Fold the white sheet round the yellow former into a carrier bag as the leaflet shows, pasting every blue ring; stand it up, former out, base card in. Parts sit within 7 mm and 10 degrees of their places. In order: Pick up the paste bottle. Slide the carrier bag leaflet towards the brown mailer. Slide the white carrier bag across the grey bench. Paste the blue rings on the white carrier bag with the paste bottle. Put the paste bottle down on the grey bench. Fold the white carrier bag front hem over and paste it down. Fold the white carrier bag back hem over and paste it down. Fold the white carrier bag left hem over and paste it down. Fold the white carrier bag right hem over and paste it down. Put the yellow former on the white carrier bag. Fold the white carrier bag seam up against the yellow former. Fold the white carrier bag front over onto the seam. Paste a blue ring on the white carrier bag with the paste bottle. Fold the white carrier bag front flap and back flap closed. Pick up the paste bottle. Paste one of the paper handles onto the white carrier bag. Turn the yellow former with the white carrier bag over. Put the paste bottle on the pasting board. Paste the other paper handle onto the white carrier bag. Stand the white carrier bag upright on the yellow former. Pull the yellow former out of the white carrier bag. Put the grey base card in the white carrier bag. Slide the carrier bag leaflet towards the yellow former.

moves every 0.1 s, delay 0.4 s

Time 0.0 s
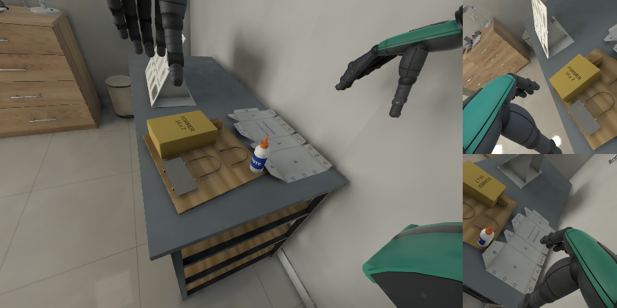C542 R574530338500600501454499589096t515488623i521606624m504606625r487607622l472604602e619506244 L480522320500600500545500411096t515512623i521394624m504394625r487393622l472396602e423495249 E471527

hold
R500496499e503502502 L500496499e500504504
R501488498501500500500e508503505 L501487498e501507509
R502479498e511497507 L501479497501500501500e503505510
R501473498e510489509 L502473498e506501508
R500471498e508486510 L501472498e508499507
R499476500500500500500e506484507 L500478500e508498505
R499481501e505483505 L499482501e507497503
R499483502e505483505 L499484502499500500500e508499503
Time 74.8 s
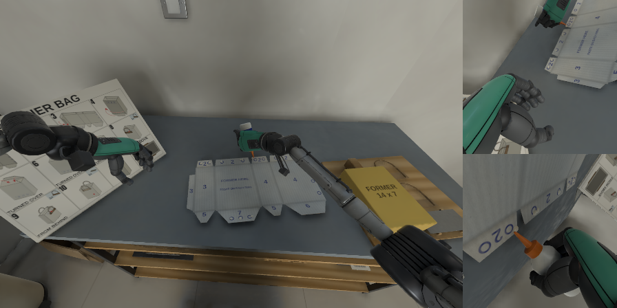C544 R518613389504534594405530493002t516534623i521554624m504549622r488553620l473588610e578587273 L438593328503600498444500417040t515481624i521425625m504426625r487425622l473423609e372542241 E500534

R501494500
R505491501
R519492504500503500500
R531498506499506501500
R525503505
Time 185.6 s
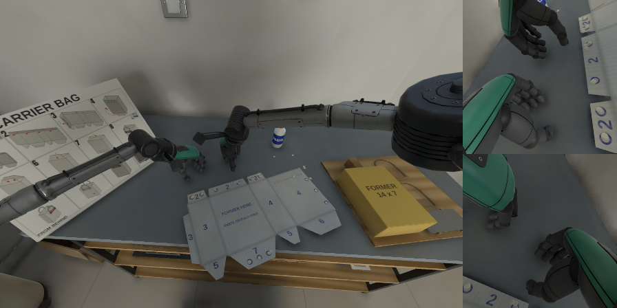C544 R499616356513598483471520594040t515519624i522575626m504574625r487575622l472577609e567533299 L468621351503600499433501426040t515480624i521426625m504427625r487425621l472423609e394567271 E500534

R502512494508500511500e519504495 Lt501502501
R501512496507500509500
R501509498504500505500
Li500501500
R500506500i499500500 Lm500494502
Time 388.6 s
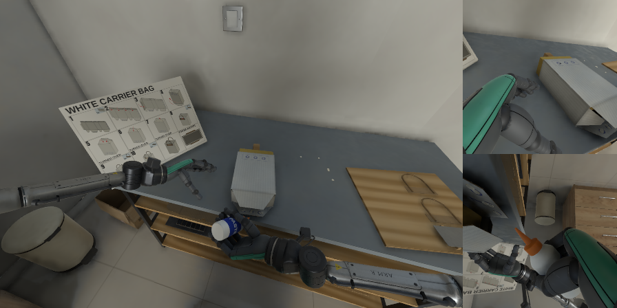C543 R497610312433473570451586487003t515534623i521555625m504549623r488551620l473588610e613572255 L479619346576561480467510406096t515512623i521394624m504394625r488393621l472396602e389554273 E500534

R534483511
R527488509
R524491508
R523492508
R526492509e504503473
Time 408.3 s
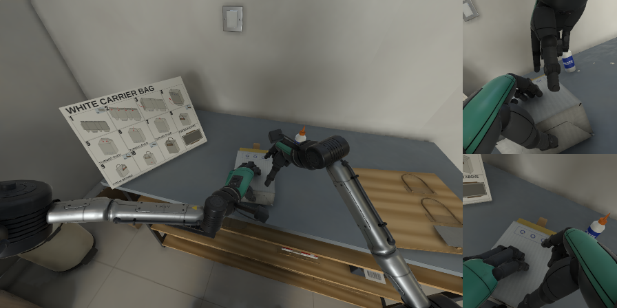C542 R529604350462592501513504599070t515488623i516602625m506544574r491540566l479539559e579598258 L520617341544581538481549415076t515497625i521410626m504403625r488403621l473408608e413566287 E500534

R501499527488501499500 Lm500503500r500509500
R501501526489501499500 Ll500501500
R501503525492500500500
R501507521494500500500
R501510518496500499500e496482515 Lr499508501
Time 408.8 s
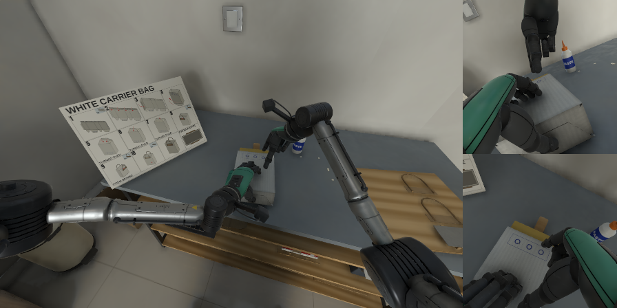C543 R529603363463590479513528595070t515488623i516602625m506544574r491540566l479539559e572588277 L520617341544581538481550415078t515499624i521409626m504405625r488404621l473410609e413566287 E500534

R501514515498500499500e501486510
R502518511e501494504
R501522506
R500522502
R499515495
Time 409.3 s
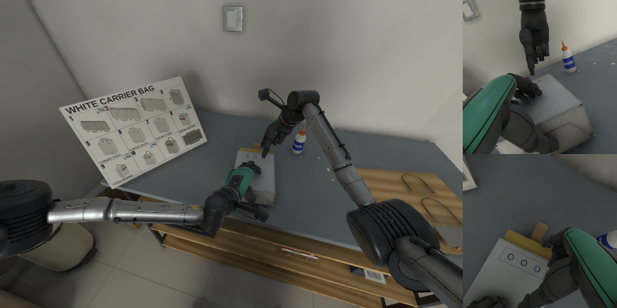C543 R530607374464588468513538591070t515488623i516602625m506544574r491540566l479539559e568577287 L520617341544581538481550415078t515500624i521409626m505405625r488405621l473411609e413566287 E500534

R499505488 L500503499499500500500t499500500
R499500486 L500502498502500500500
R498500487i500503499 L500500497506499501500
R499500488i499503499 L500497497508499501500t500499500r500501500
R499500489i499503499 L500496498508499500500r500501500
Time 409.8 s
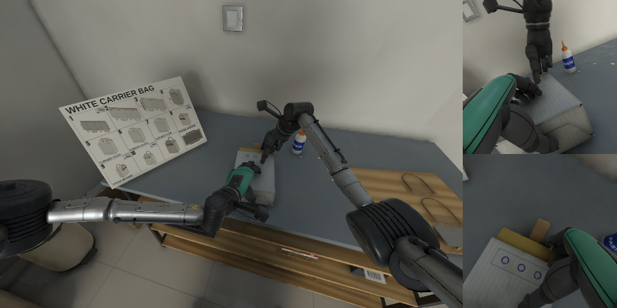C543 R530615372464588469513538592071t515488623i516604624m506544574r491540566l479539559e568580285 L520617341544581538481550416078t515500624i521409626m504406625r488405621l473411609e413566287 E500534

R499500493 L500496499506499499500t500501500i500496500m500498500r500494500l499493498
Lt500502500i500495500m500496500r500494500l499492497
Ri500496501
Ri500496502 Lt500499501i500496500
R499501498i500496502
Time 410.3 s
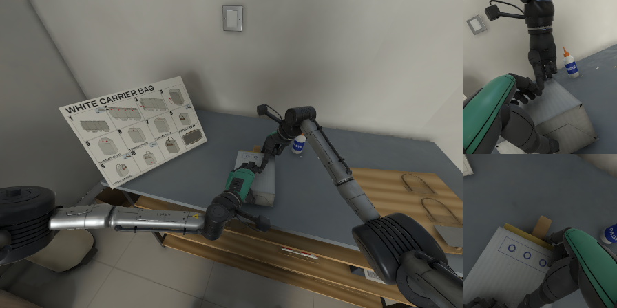C543 R529615368464588469514537592074t515487623i515610622m506544574r491540566l479539559e570584281 L520615340543576548482559422081t515503624i521407626m504407625r487408622l473409608e413569286 E500534

R499500497t499500500i500495502 Li500495499
R499501496 Li500494498
Ri500495502 Lt500496501i500493498
Ri500495502 L500500501
Rt499499499 Lt499495501i501492499
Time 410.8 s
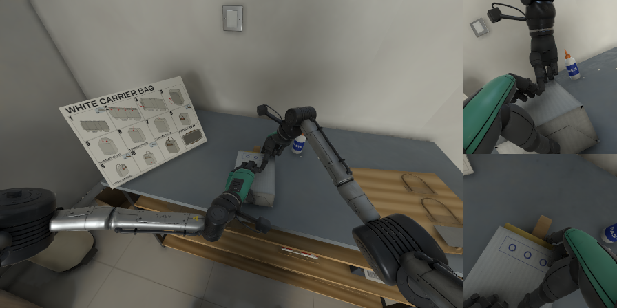C543 R529615367464588469514538592073t515488623i515608623m506544574r491540566l479539559e570584281 L520615340543576548482560422086t515506624i521407626m504403625r487403622l472403606e413569285 E500534

Rt499498499i500494502 Lt499494500
Lt499494501i501494499
Rt501498500 Lt499493501i500501500
Ri500493502
Lt499492501i499503500
Lt499491501i500503500
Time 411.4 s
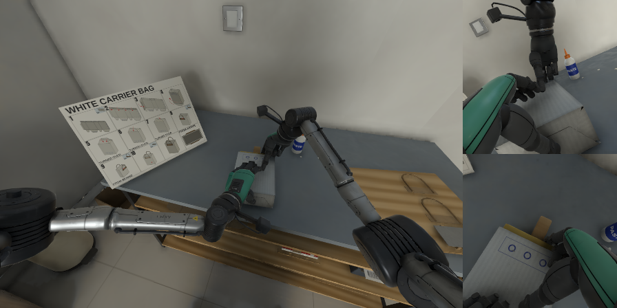C543 R529615367464588469514538592072t514488623i515607623m506544574r491540566l479539559e570584281 L520615340543576548482560422090t515506624i522399625m504403625r487403622l472403606e413569285 E500534

Ri501493503 Li500503500
Rt502499500 Lt499491501i500503501
Ri501492503 Lt499491501
Lt499490501i500502501
Ri500491503
hold
Lt499489502
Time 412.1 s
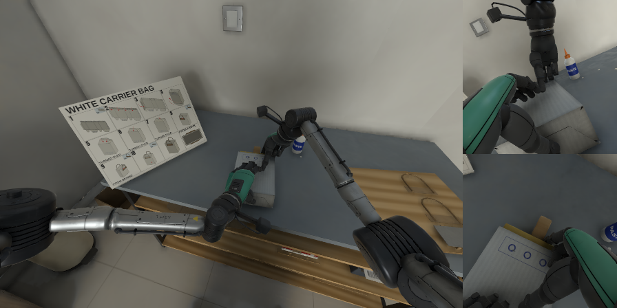C543 R529615367464588470514537592072t515488623i516607623m506544574r491540566l479539559e571584281 L520615340543576548482560422087t515505624i521403625m504403625r487403622l472403606e413569285 E500534

hold
Lt499488502
Rt502499499
Li501500500
Lt499488502
Rt500499500i499491503
Rt499500500
Rt501500500 Lt499487501
R499500498t503500500
